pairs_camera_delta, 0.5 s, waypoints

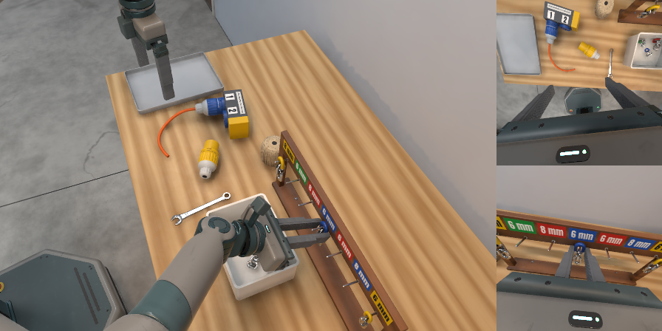R 151 140 828, 83 2 56, 37 74 -57, 26. L -215 -206 890, -1 61 79, 55 67 -51, 128. Camera 900, 0 -61 -79

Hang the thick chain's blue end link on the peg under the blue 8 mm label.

R: position x=-37 y=+6 z=-19 rotation rx=+0.0 ry=-0.1 rz=+0.0 grip=-26 | L: position x=+0 y=+0 z=+0 rotation rx=+0.0 ry=+0.1 rz=+0.0
